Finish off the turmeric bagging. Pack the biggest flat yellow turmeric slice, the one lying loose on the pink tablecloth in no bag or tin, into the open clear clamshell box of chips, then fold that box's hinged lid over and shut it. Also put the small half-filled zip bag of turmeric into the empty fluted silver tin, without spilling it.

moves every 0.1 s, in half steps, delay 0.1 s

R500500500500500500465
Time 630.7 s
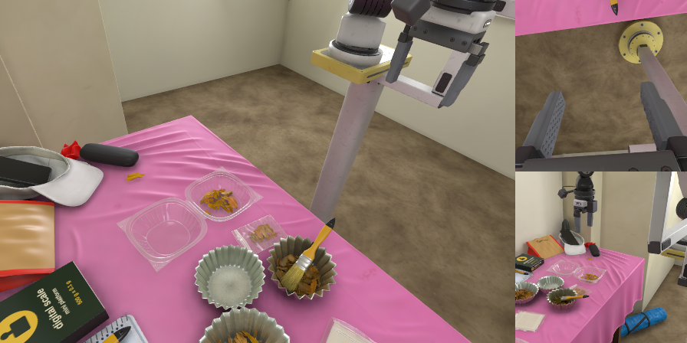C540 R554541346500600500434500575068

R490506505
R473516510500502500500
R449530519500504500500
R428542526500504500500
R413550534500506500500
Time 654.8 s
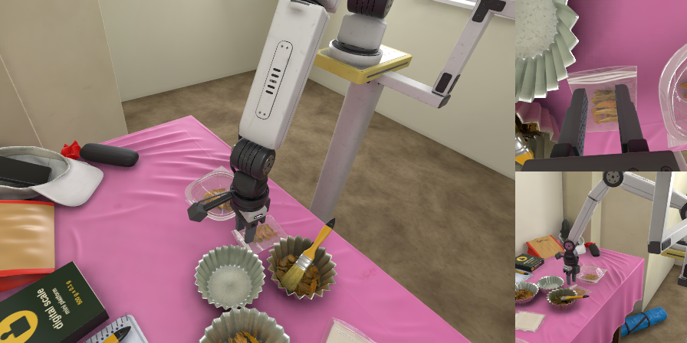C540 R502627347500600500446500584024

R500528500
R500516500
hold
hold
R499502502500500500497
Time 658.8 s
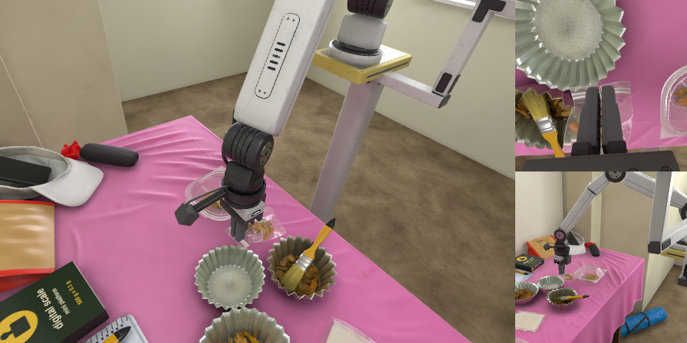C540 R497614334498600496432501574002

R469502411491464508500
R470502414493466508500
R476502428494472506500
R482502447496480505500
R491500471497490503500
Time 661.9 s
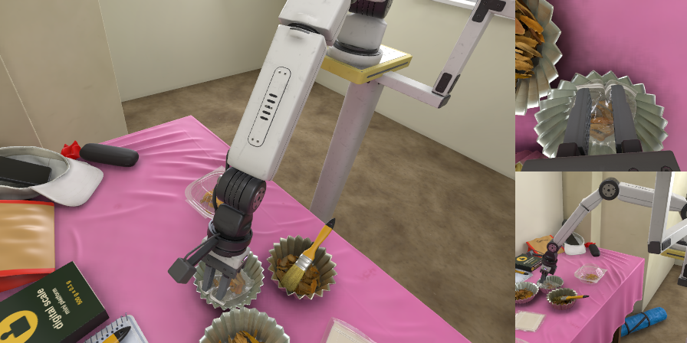C540 R489624315483594471413499549018

R501456503506500496500
R501446503513500492500
R500432500521500488500
R501426498526500486500
R501436498523500487500
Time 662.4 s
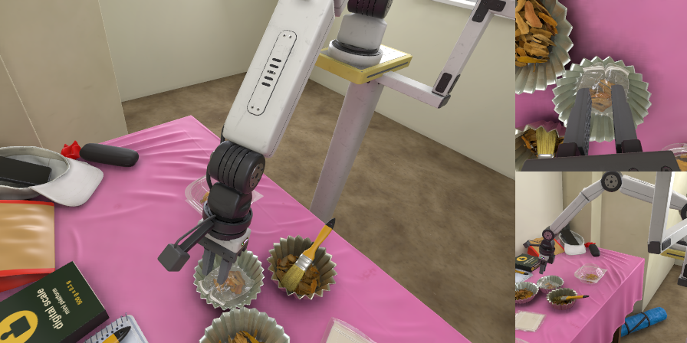C540 R490610315489598481413500549018

R500456500516500491500
R500478500
R500492500503500499500
hold
hold
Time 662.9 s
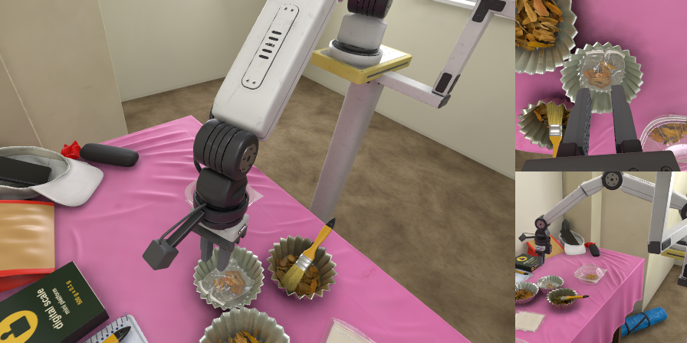C540 R490602315495599491413500548018

hold
hold
hold
hold
hold
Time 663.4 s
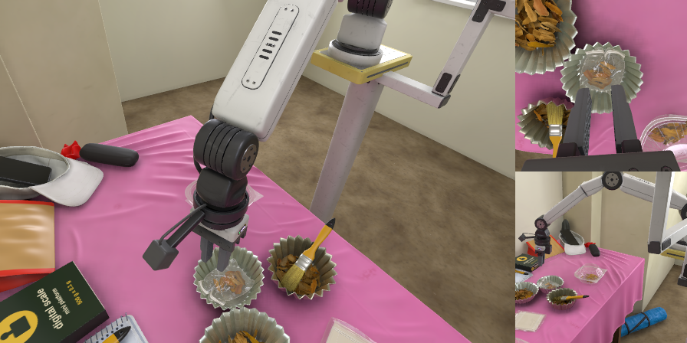C540 R490602315495599491413500548018

hold
hold
hold
hold
hold
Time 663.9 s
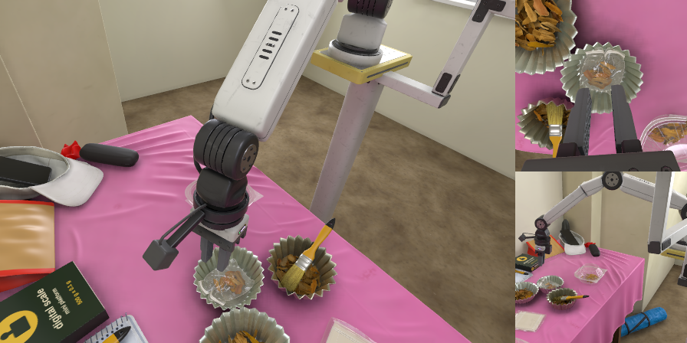C540 R490602315495599491413500548018

done
